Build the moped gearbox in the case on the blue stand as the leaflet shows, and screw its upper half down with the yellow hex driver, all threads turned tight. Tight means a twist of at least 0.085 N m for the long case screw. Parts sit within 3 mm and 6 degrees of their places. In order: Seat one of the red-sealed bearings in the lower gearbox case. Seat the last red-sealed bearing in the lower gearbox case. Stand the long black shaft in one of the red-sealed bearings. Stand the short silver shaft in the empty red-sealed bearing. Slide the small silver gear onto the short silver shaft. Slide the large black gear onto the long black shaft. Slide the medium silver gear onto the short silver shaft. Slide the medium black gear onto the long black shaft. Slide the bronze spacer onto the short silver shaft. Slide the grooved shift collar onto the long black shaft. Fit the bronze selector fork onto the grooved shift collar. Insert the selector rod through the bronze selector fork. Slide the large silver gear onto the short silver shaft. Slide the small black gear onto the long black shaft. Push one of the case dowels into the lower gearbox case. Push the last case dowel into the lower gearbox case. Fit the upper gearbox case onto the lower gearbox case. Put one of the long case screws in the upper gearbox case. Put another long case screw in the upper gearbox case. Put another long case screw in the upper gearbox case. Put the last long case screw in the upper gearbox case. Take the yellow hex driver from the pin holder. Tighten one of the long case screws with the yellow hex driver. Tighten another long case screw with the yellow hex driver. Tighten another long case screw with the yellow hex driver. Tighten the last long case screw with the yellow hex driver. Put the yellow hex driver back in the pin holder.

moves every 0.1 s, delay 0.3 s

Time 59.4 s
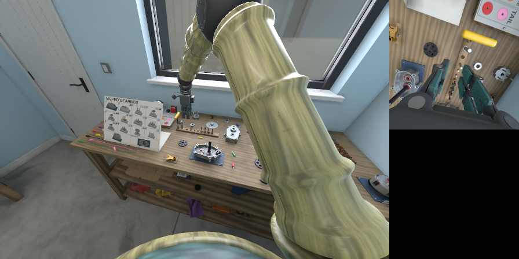C538 R482612438500600500526500597031e513497333

R498527503
R500519500
hold
hold
hold
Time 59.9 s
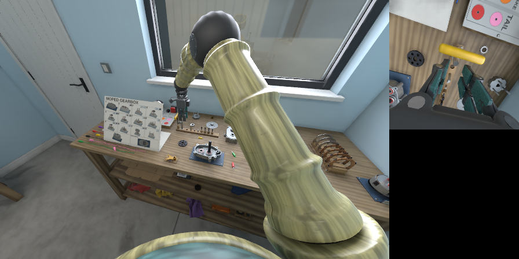C538 R480625442499600501526499597031e510507340

hold
R500508500500501500500
R501515500
R501517500
R501514500
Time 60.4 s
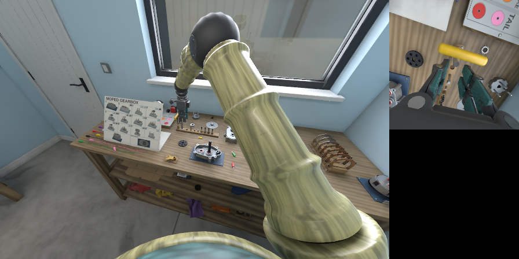C538 R480625442499600501526499596031e510508341

R500508500
R500503500
hold
hold
R500499499500500500469
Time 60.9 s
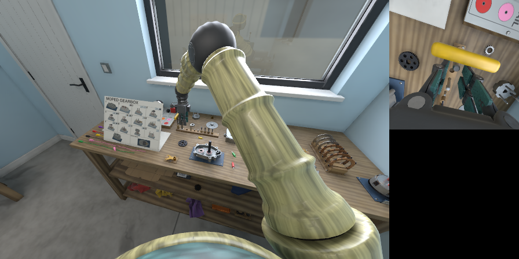C538 R480632442499600501527499596031e509511342

hold
hold
R500500500
hold
hold
R500498500
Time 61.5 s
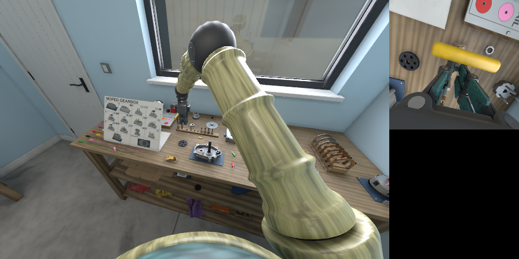C538 R480632442499600501527499596014e509511342

R500490500
R500480500
R500468499
R501459497e508479488
R507462487
R513470475
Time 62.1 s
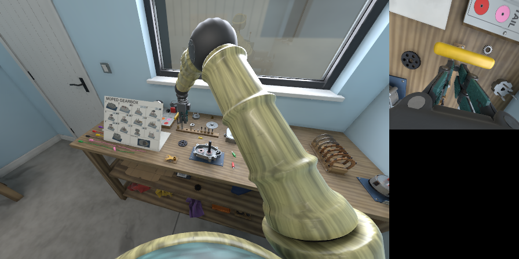C538 R480624442499600501527499596014e510507340

R518478464
R521484458
R523487455
R524488455
R524488455e516469468
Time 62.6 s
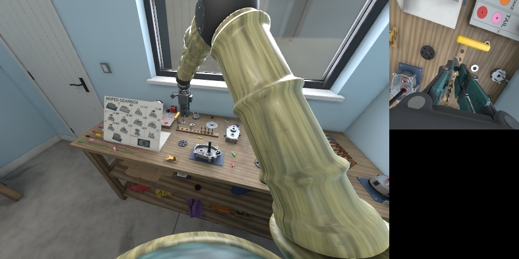C538 R486609430499600502527498596014e515489326

R523488454e517470468
R524487454
R523487455
R523489455
R522492457
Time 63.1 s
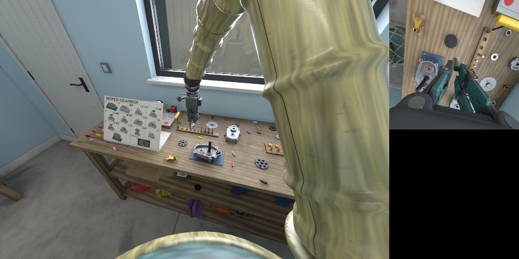C538 R499603405499600502527498596014e522471308

R518503466e513488481
R513518476
R507534489
R501541498
R499536500
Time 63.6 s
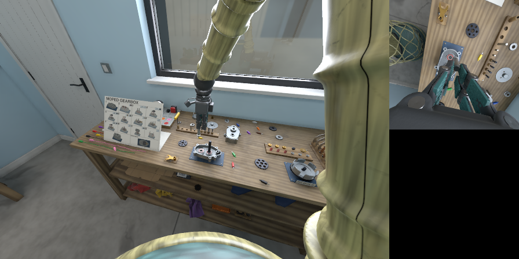C538 R510601384499600502527498596014e529463296

R500526499
R500513499
hold
hold
hold
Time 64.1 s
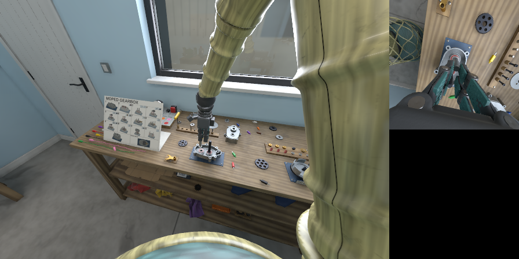C538 R511619381499600501527499596014e526469305

R500500500
R501502499
R502503499
R503504499
R503505499
R502505499
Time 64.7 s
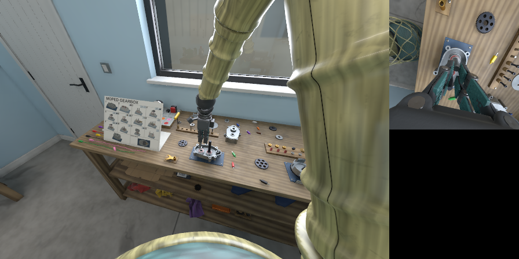C538 R511620381499600501527499596014e526469306

R501504500
R501504500
R500505500
R500505500
R500505500
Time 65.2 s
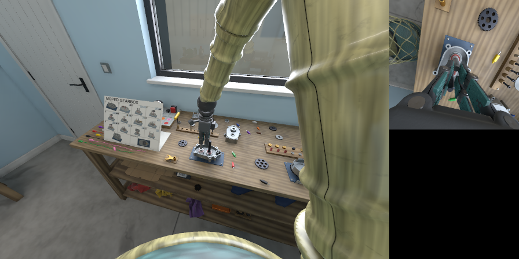C538 R512623381499600501527499596014e526470308

R500505500
hold
R500501500
hold
hold
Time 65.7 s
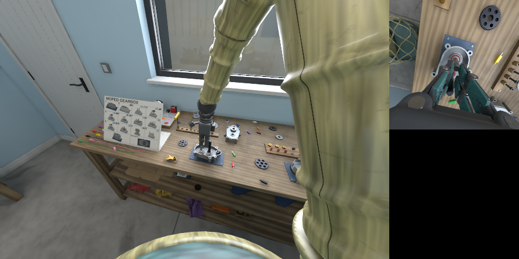C538 R512625381499600501527499596014e526471309

R499501500500500500526
hold
hold
hold
R500496499e504497498
R500487499
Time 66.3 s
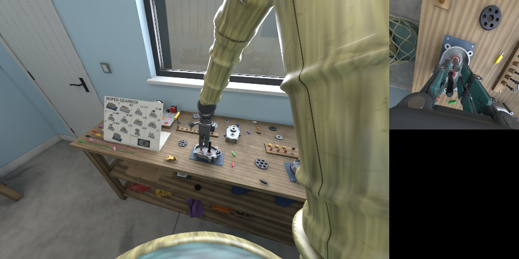C538 R512626381499600501527499596040e526471310

R499478502
R497472508
R494476519
R490489534500499500500
R488501547e496519528
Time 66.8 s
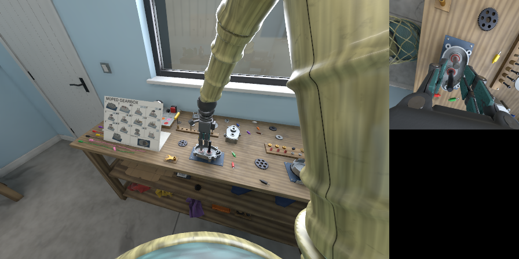C538 R512619382499600501527499596040e527468305

R489508552500499500500e497525535
R491509552500498500500e497527535
R493509552e497529534
R493509552501499500500e497530534
R493510553501499500500e498531533
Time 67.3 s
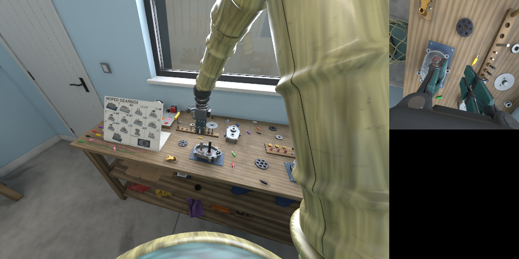C538 R507616403499600501525500597040e525478318

R491509552501498500500e497533532
R489509551e495537531
R485509550501499500500e493539530
R480510549501499500500e491542529
R475510546502499500500
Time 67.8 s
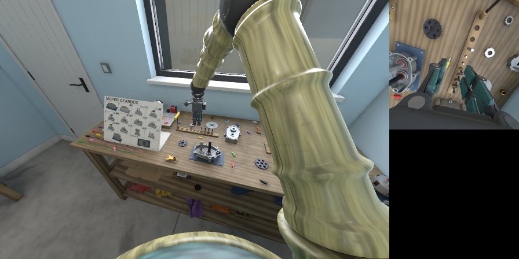C538 R503621432499600500522500598040e524496337

R469510541502499500500
R464509537501498500500
R459508532
R458512526501499501500
R464518518
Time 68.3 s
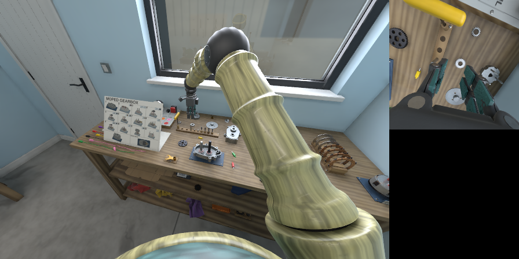C538 R488626459500600500519500598040e516522351

R475523511
R488524506
R496521502
R499511500
hold
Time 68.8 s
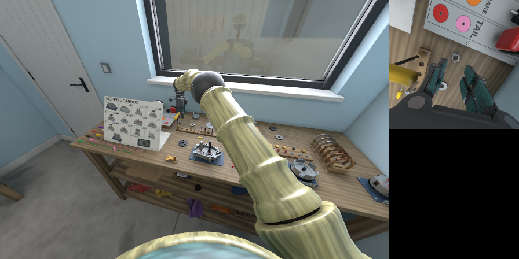C538 R473635468499600501519499598040e509545357

hold
hold
R499506498
R499511497
R498516497
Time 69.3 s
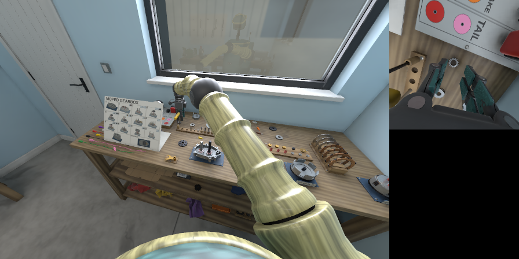C538 R472639468499600501519499598040e509546358

R499518498500499500500
R499516498
R500511499
R500505500
hold
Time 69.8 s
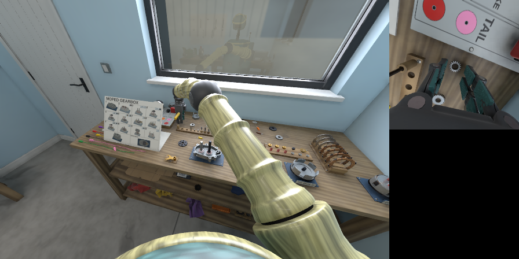C538 R472647467499600501518499598040e508549358

hold
hold
R500500499500500500460
hold
hold
hold
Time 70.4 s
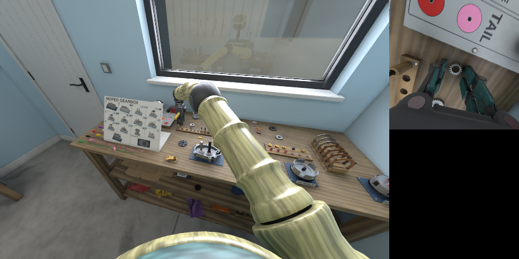C538 R472649467499600501518499598039e508550358

hold
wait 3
R500494500
R500484500
R500470500
R500458499
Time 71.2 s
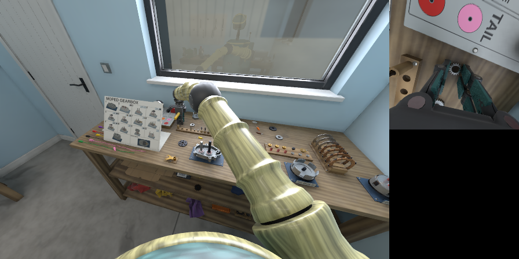C538 R472648467499600501518499598026e508550358

R507457496
R520465491500501500500
R533477484e518454489
R541485476500501500500e523449486
R541490469
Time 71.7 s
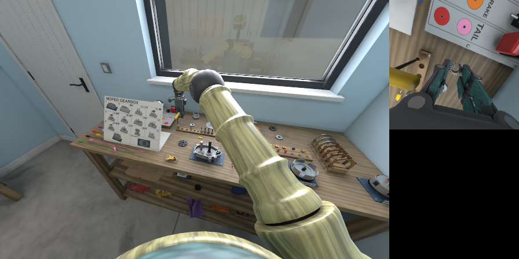C538 R476629465499600502518498598026e510534354

R538490463499501499500
R533491458499502499500
R527491454
R521490451499502500500
R516489448e508460470
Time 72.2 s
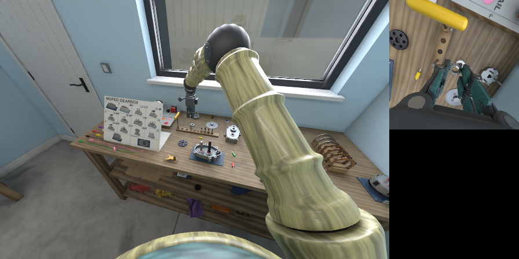C538 R497623445499600502521498598026e520507343

R511490448499501499500e506464469
R508491447499501499500e503467468
R506491447499502500500e501469467
R506491446e501470466
R507491446499501499500e502472466
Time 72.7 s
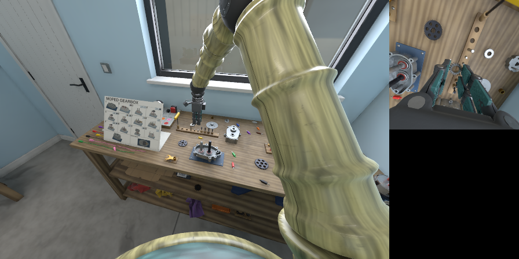C538 R504618419499600502523498597026e524485326

R508491447499501499500
R510494451499502500500
R511499455
R509506468
R505514483
